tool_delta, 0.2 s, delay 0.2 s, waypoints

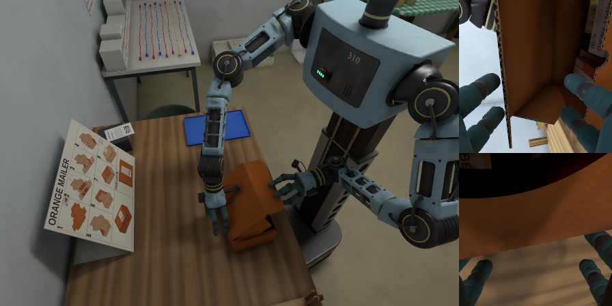R -43 844 409, 4 92 -38, 31 -37 -88, 90, tips 19 -53 131, 19 53 131, -19 53 131, -19 -53 131. L 152 744 450, -92 22 -31, 21 98 7, 59, tips 19 34 131, 19 -40 130, -19 -40 130, -19 34 131. Base. Camera 897, 0 76 65, 100 0 0

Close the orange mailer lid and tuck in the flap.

R500500500500500500501t500500499i500499500m500501501r500500500 L500498489446501500496t500501500i500505501m500504501r500502500 B500499501
